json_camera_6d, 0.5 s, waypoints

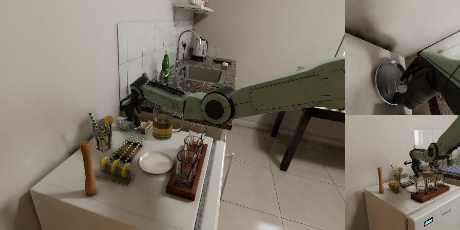R -192 33 1007, 11 80 59, -63 -40 66, 18, tips 19 31 148, 20 83 150, 8 52 89, -13 49 79. Camera 527, 9 -89 -45
{"arm": {"position": [-0.192, 0.033, 1.007], "rotation": [-0.767, 0.448, -0.460, -0.632, -0.404, 0.661], "gripper": 0.018, "thumb": [0.019, 0.031, 0.148], "index": [0.020, 0.083, 0.150], "middle": [0.008, 0.052, 0.089], "ring": [-0.013, 0.049, 0.079]}}

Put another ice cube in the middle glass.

{"arm": {"position": [-0.192, 0.033, 1.007], "rotation": [-0.767, 0.448, -0.460, -0.632, -0.404, 0.661], "gripper": 0.000, "thumb": [0.020, 0.045, 0.146], "index": [0.021, 0.068, 0.148], "middle": [0.008, 0.052, 0.086], "ring": [-0.013, 0.049, 0.076]}}
